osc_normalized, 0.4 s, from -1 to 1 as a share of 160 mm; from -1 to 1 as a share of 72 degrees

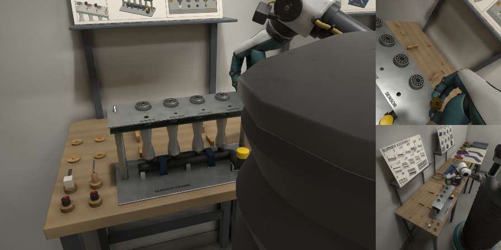R 364 -281 193, 1 1 -100, 99 -15 1, 18, tips 15 30 124, 24 63 125, 6 63 125, -10 40 58, -21 39 53. Base. Camera 52 248 393, 62 -65 -44, -73 -68 -2

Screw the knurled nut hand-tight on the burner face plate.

[0.004, -0.002, -0.004, 0.000, -0.001, 0.243, 0.48, -0.013, -0.090, 0.019, 0.006, 0.053, 0.010, 0.000, 0.054, 0.016, 0.000, 0.000, 0.006, 0.000, 0.000, 0.000, 0.000, 0.000, 0.000]
